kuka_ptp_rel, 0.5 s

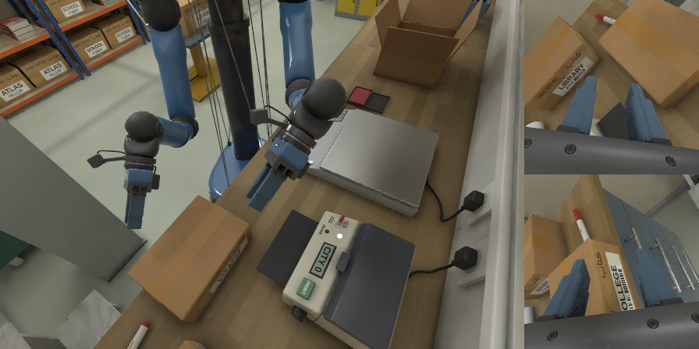R joints 9 25 113 -11 -85 -123, 668 -353 114, 75 -31 -58, -65 -45 -61, 53. L joints -12 56 75 36 -87 100, 747 -63 218, 42 -70 -58, -80 0 -60, 35. Torso joints 539. Camera 994 -86 620, -60 9 -80, 22 97 -5

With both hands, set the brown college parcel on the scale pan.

R: PTP_REL {A1 0.04, A2 -1.03, A3 -1.76, A4 -0.03, A5 2.72, A6 0.51}
L: PTP_REL {A1 -0.61, A2 -0.39, A3 -5.87, A4 -0.06, A5 5.31, A6 -3.34}
